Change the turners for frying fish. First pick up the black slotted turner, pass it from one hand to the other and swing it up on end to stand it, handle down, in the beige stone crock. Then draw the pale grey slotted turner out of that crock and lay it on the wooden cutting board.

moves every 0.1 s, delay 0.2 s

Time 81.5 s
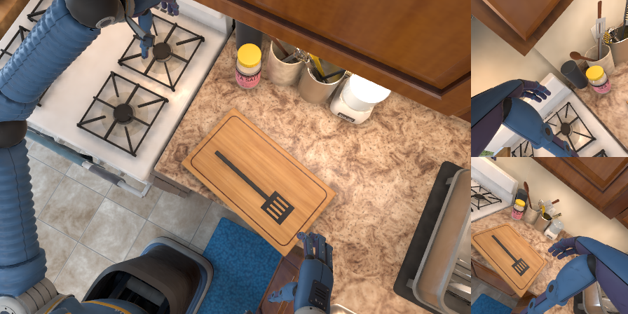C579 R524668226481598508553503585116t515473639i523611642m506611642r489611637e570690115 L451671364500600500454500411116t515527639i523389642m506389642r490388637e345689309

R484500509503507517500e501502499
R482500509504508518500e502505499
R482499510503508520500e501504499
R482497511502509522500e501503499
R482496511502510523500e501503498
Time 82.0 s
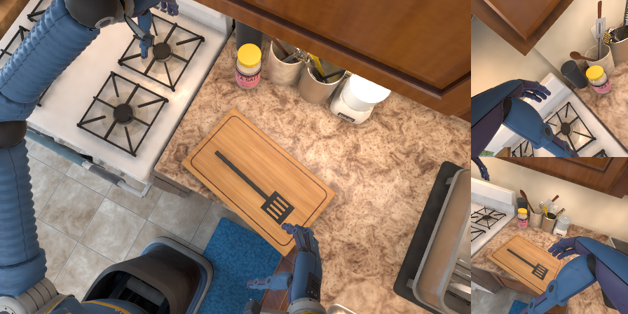C579 R515669232456588518560514579116t515473639i523611642m506611642r489612637e571691114 L451671364500600500454500411116t515527639i523389642m506389642r490388637e345689309

R481495510501510524500e501503498
R482494509500510526500e502505498
R483492510499511528500e502505498
R485491510498512530500e501504497
R486490510496512531500e501504497
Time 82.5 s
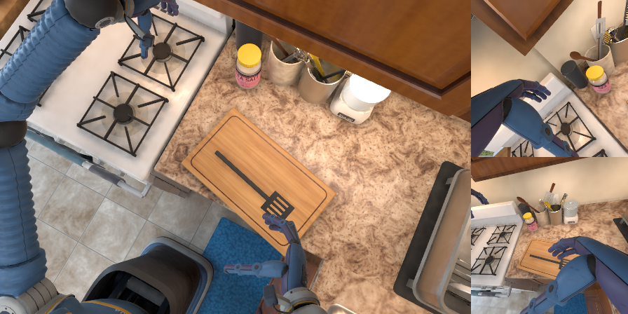C579 R503665240425558532561543567116t515473639i523611642m506611642r489612637e571693112 L451671364500600500454500411116t515527639i523389642m506389642r490388637e345689309

R488489510495512532500e501504498
R490488511494513533500e502505498
R493488511492513535500e501504498
R496488511490513537500e502506497
R500488511489513538500e502506497
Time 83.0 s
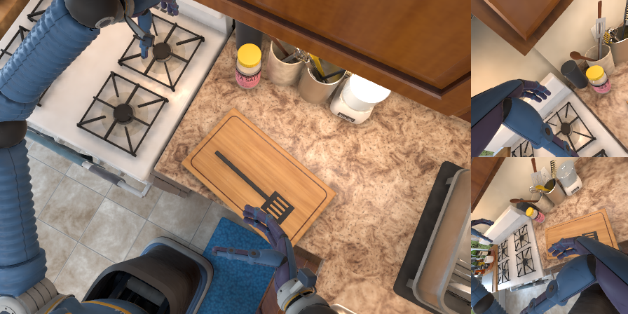C579 R497658247413512548538578550116t515473639i523611642m506611642r489612637e571695109 L451671364500600500454500411116t515527639i523389642m506389642r490388637e345689309

R504488511488512539500e502506497
R506490511487512539500e501505497
R509494512485511540500e501505497
R511497513484511541500
R513501514483511540500
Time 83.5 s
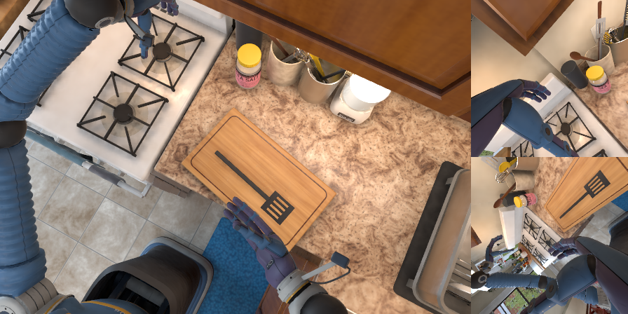C579 R499651254432471567489595529116t515473639i523611642m506611642r489612637e572697107 L451671364500600500454500411116t515527639i523389642m506389642r490388637e345689309

R513507514483511540500
R514513516483510539500
R513520517483510538500
R511527518483510536500
R508532517484510534500
